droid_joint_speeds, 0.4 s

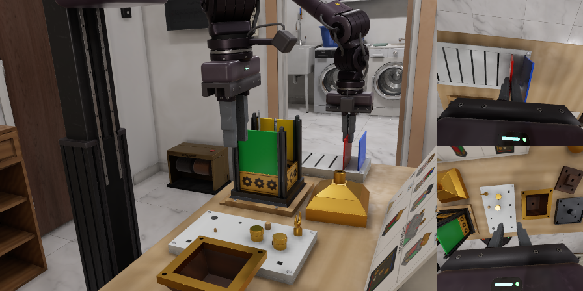R joints 88 48 -112 91 -67 -2 -46, 492 -265 207, 0 0 -100, 0 -100 0, 28. L joints 70 18 -115 42 -55 9 31, 577 230 72, 0 0 -100, 100 0 0, 3. Torso joints 946. Base. Camera 758 -798 376, -47 83 -29, 88 47 -6

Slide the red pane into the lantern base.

[0.01, 0.01, 0.00, 0.01, -0.01, 0.00, 0.00, 0.75, 0.35, 0.29, 0.01, 0.61, -0.19, -0.08, 0.20, 1.00, -0.003, 0.000, 0.000, 0.000]
